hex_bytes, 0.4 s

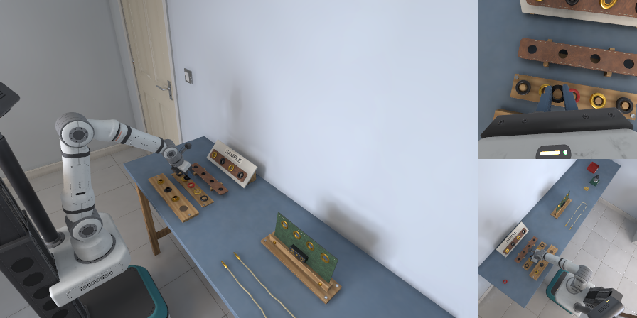R -242 821 1057, 26 90 35, 80 0 -60, 21. Base. Camera 883, 1 56 83, 100 -2 0

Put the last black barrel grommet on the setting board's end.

474A9765575480B981FFF800800800
